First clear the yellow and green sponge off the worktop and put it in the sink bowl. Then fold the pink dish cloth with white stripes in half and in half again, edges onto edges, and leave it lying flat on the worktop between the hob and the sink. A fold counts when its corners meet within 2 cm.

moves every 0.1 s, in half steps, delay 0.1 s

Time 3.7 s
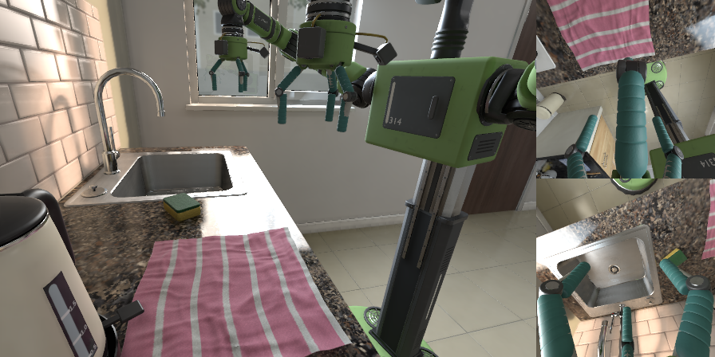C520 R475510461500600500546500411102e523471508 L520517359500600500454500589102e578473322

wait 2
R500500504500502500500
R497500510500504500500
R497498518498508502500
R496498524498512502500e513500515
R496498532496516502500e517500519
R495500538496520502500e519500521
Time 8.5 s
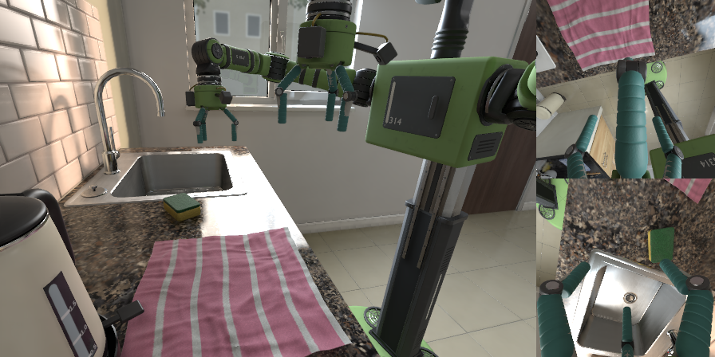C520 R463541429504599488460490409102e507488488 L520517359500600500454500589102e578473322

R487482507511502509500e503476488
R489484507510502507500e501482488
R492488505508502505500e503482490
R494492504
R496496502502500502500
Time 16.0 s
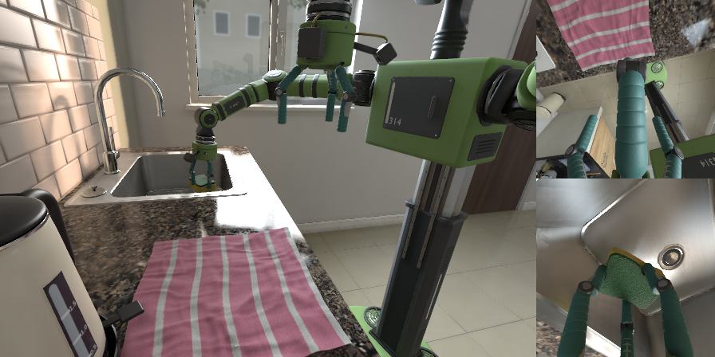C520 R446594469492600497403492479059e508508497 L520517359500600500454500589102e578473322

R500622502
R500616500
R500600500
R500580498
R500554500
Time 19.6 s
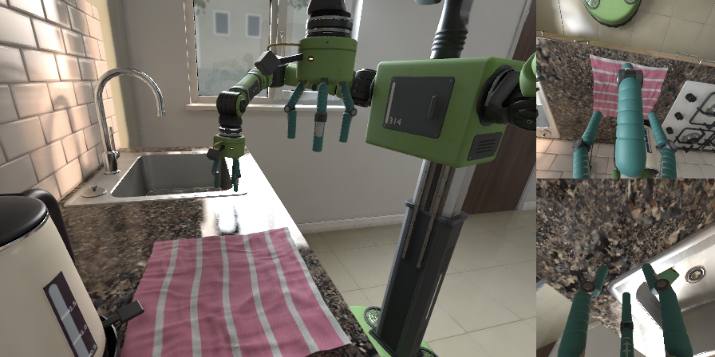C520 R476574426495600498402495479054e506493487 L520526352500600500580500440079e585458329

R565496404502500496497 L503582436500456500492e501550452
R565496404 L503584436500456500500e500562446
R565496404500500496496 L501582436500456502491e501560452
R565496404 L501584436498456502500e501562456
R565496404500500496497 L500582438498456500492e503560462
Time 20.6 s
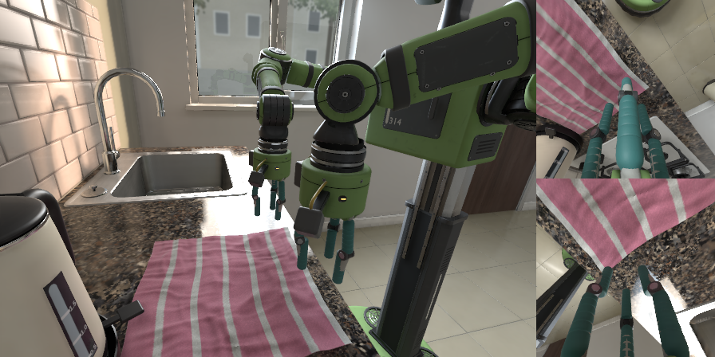C520 R505572384499600500402499479040e505492450 L521564323501600500600499506040e585484311

R529496458 L501558456500468502500
R516500479 L500536474500482502500
hold
R500500500
hold
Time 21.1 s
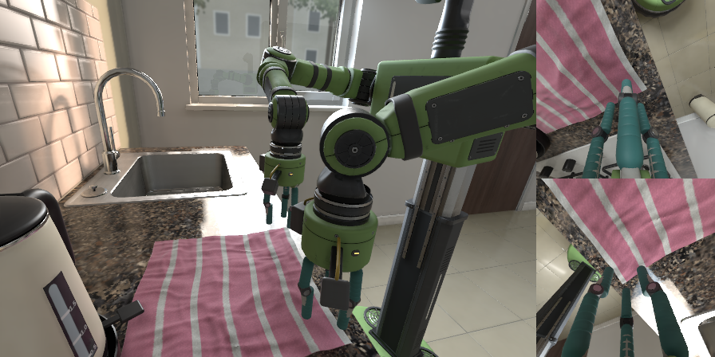C520 R509572378499600500402500479040e506492444 L521572317500600500598500520040e586490309

hold
L500500500
hold
R502504502 L504504502
R507514509 L510514505
R513526515 L517526509
R515540519500502498500 L521538512
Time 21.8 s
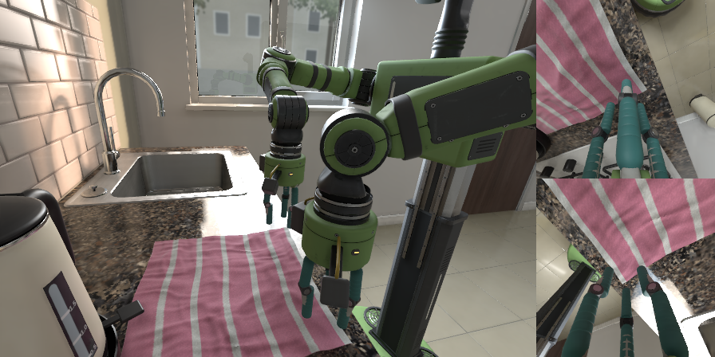C520 R510573379500600500402500479040e506493445 L522573318500600500598500520040e586490309

R513544517 L519544509e507528490
R507544511e498516500 L512544505e505532492
R504534504 L506536502e500532494
R500526500 L500526500
R500516500 L500516500
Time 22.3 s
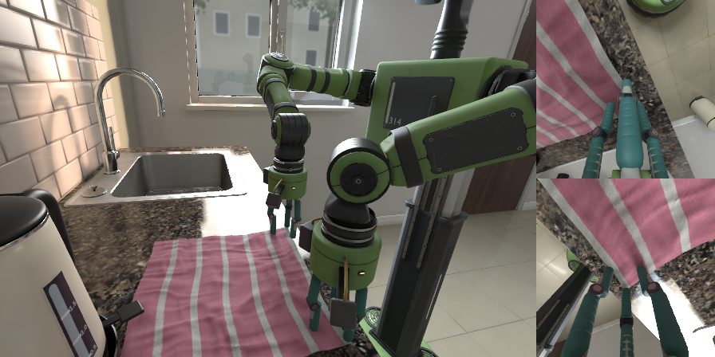C520 R512582381500600500402500480040e505496445 L525582320500600500598500520040e587496308

hold
hold
hold
R498508500502500498490 L498506500500500498490
R498506498502500500490 L494504502500500500490
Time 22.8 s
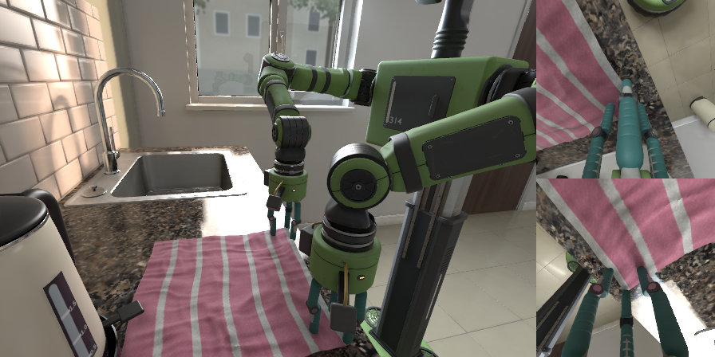C520 R512582381500600500402500480040e506496445 L525582320500600500598500520039e587496308

R496504496502500500490 L492502501500500500490
R494506496502500500490 L492504501500500500490
R492506493500500498500 L492504501
R492506495500500498490 L492504503500500500490
R492508495500500500490 L492506503500500500490
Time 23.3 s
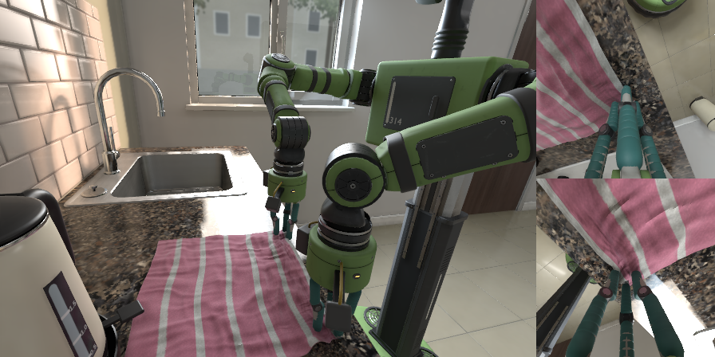C520 R511582380500600500402500480012e506497444 L524582321500600500598500520011e586496308

R494508496502500500494 L492506503500500500495
R494508494502500500494 L492506501500500500495
R494506494 L492506501500500500495
hold
hold
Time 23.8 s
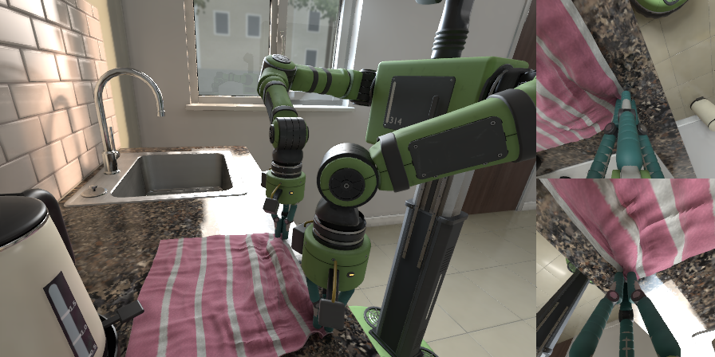C520 R510582379500600500402500480007e506497443 L522582321500600500598500521005e584496309

hold
L498504498500500500490
hold
hold
R496496500 L498494498
R498482500 L500480500
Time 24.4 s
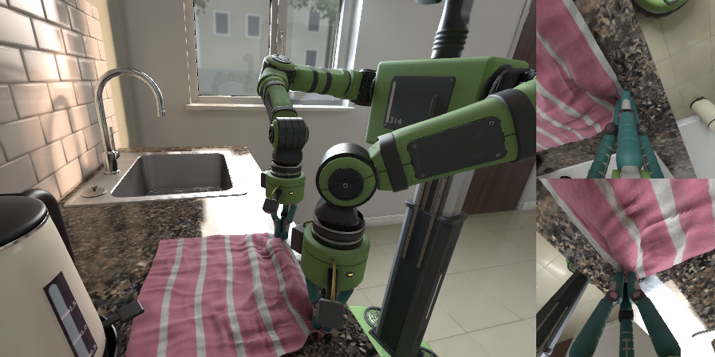C520 R510582379500600500402500480007e506497443 L522582321500600500598500521004e584496309

R500458504 L502456504
R507434513 L507434513
R516416531 L518414529
R527408550 L529406548
R533402567500498500500 L536402563
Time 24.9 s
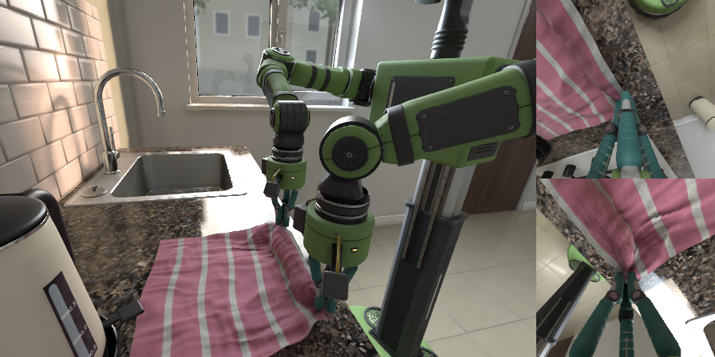C520 R512570382500600500402500480007e506489449 L524570324499600500598501521004e589488308

R537402575 L539402571
R538402579 L543402575e523436510
R540402579 L543402575
R541400577e520442580 L545400575500498498500
R541398575e527446578 L545398573
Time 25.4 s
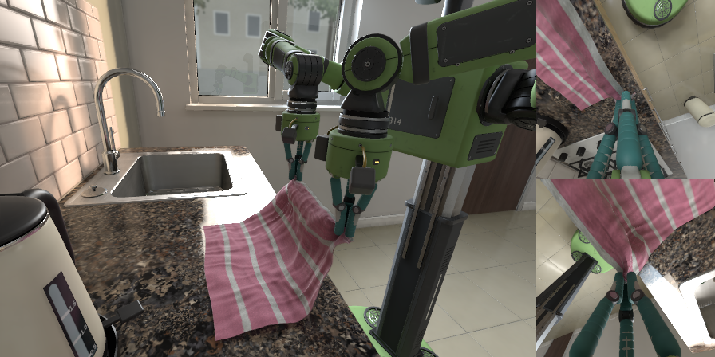C520 R520548399499600499402499479007e508475468 L532548340499600500598501521004e594475310

R541398571502498498500e531450572 L547396570
R543398565 L546398563
R538402559 L540402559500498498500
R526416552 L528416552
R495452536 L500450534
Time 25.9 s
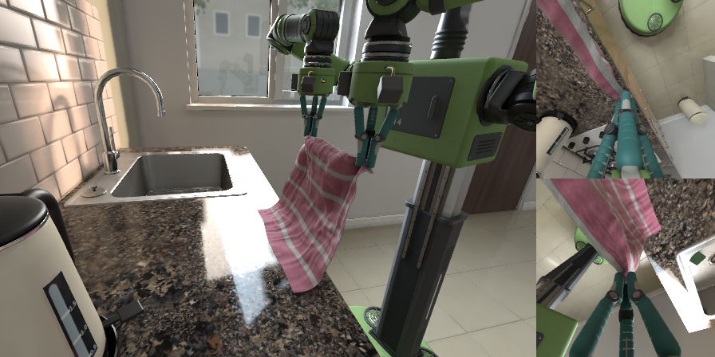C520 R529525414500600499402500478007e514466483 L542525355499600500598501522004e599463314

R461490517502500500500 L463488515
R422528494502500502500 L424526495500500502500
R395548481500500506500e481528491 L395548479500500504500
R380554471499500508500e479530482 L378556471499500508500
R376550471497498512500e479528478 L374554469497500512500
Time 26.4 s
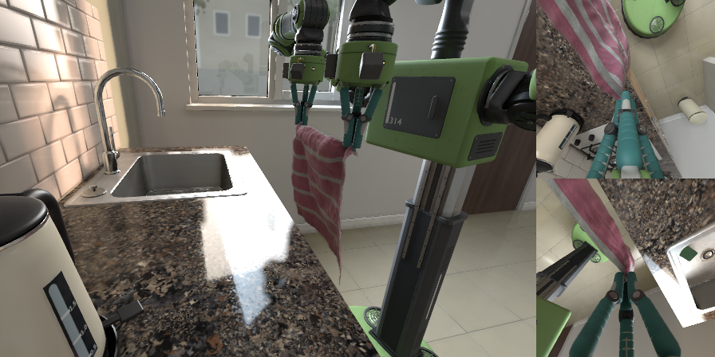C520 R517526415498600499402498478007e512471485 L530525357498600500597502522004e588465319

R376548473497500514500e480530474 L376550471497500514500
R378548473497500514500 L378548471495500514500
R384552474497500514500 L382550472497500514500
R388554474497500512500 L388554472497500512500
R395556477497500512500 L396556473497500512500
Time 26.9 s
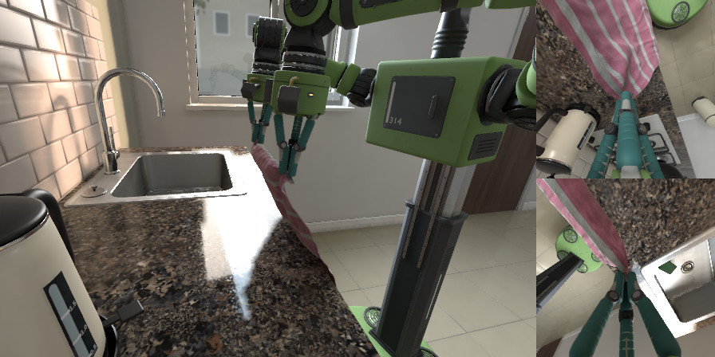C520 R490537409490599498403490478007e508478478 L504536351490599498597510522004e573475327

R401556477497500512500 L402558475495500512500
R405556479499500514500 L403558477495500512500
R407556479499500512500 L407558477497500512500
R415556482499500510500 L415558478497500510500
R429558483 L431558481
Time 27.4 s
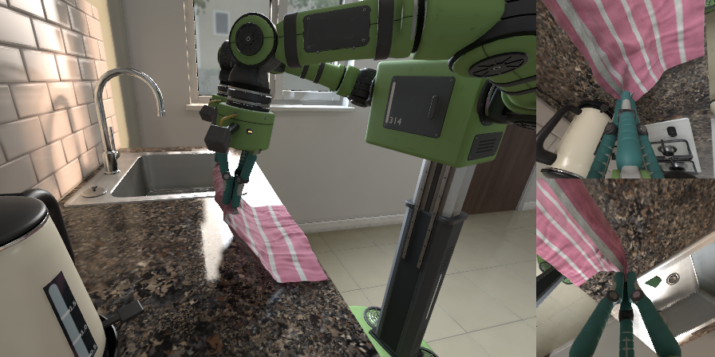C520 R469549404483598497404483478007e504486470 L482548346483598497596518522004e560489339

R469556492500500500500 L469558492498500498500
R508554503501500492500e495524492 L508556501501500490500
R549550512503500484500e497516508 L549552510503500484500
R573546517503500480500e499508516 L573546513503500480500
R583540518505500480500e500508524 L585540514503500480500
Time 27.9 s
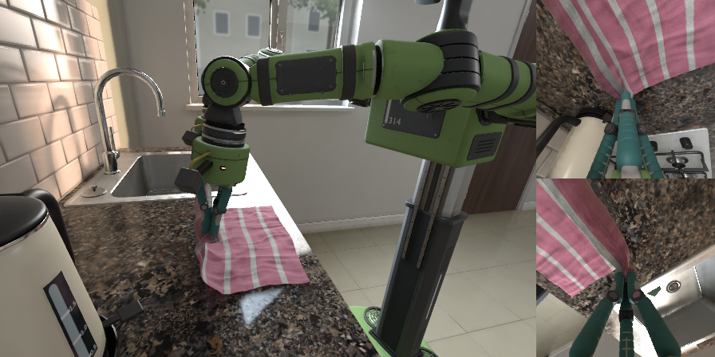C520 R467561404488599497403488478007e503491468 L481561346488599497597513522004e558496340

R581534518505500482500 L583536516503500480500
R565528517503500486500 L567528513503498484500
R545520511503500490500 L547520509503498488500
R524512508 L526510504
hold
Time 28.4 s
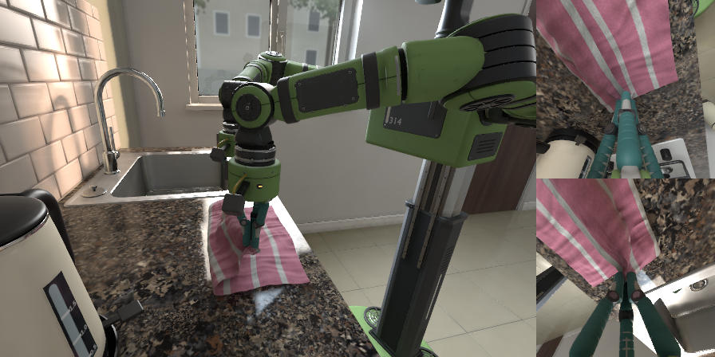C520 R482567407499600500402499478007e503493472 L495567349499600500597501522004e562494333

hold
hold
hold
hold
R510504501 L508506499500502500500
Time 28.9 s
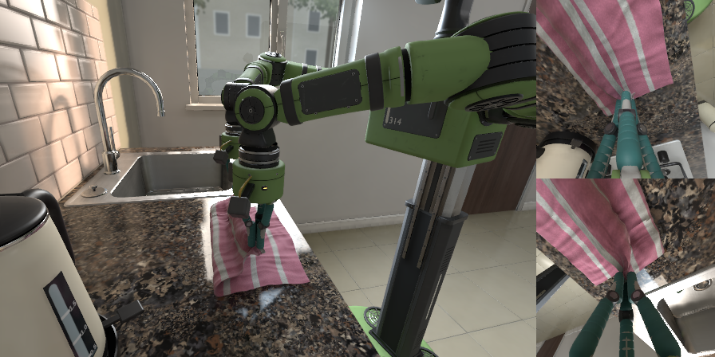C520 R483568407500600500403500478007e503493472 L496567349500600500597500523004e563494332

R522510502 L520512499
R542518503 L540520501
R558526504500502500500 L554526502500502500500e525486466
R568530507 L562530502
R568532507500504500500 L564532503500502500500
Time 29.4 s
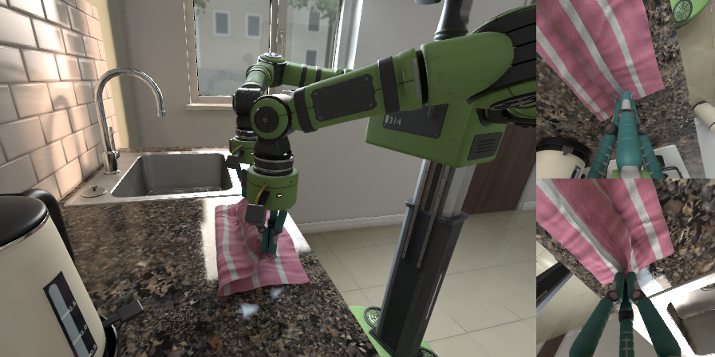C520 R493572408500600500402500479007e503494474 L505572350500600500598500521004e567492326

R560534506 L556534504
R550536506 L546536503500502498500
R532536504 L530536502
R518534503 L518536501
R508528503 L508530501498500500500
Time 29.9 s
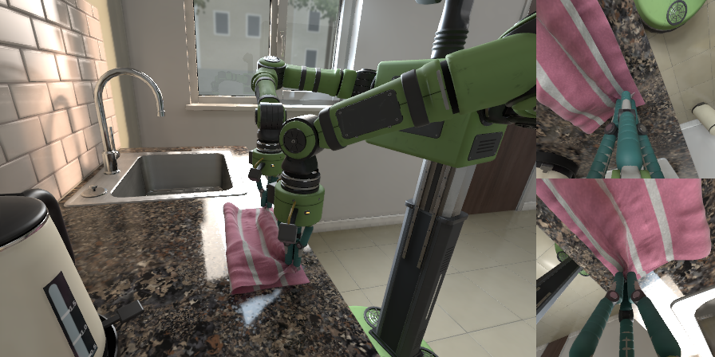C520 R503579409500600500402500480007e503497474 L514579351500600501598500520004e571493321

R502520502500500500513e499506492 L504522498498500500516
R500510506e500500498 L502510494
R497504510500500500522e502496506 L503502488500500500524
R497502514 L503500486
R497502514500500498517 L503502486500500500514
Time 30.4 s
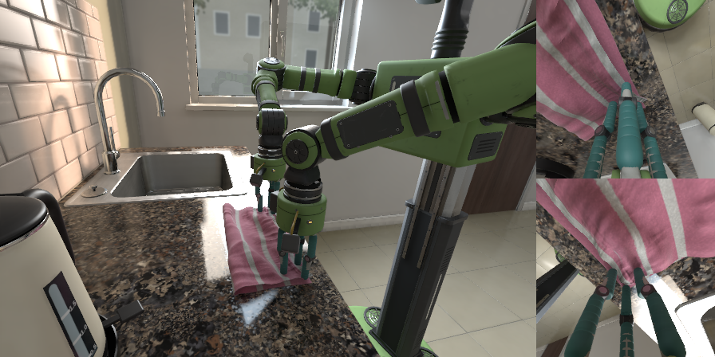C520 R503582411500600500402500480032e503497475 L515582349500600500598500520032e571494321

R495502514 L501502486
R497500512 L501498490
R497480508 L501478492
R500456504 L500456496
R498436498 L500436500
